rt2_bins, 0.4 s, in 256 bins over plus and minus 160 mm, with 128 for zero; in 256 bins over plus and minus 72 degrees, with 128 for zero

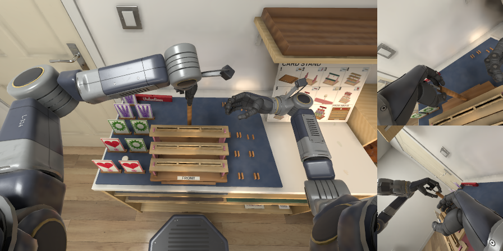R 453 -154 274, -63 78 0, 78 63 -1, 36, tips 15 21 125, 21 73 126, 4 72 126, -13 73 121, -27 74 109. L 505 -4 279, 0 -1 -100, -100 -2 0, 16, tips 15 -31 124, 24 -63 125, 6 -61 126, -10 -40 66, -22 -39 59. Base. Head 0 54. Camera 107 -1 681, 58 0 -82, 0 -100 0

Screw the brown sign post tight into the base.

0 128 127 128 128 128 128 160 128 128 128 128 128 128 128 128 128 128 128 128 128 128 128 128 128 128 129 128 198 255 128 127 128 128 130 128 128 130 127 128 128 128 128 128 128 128 128 128 128 128
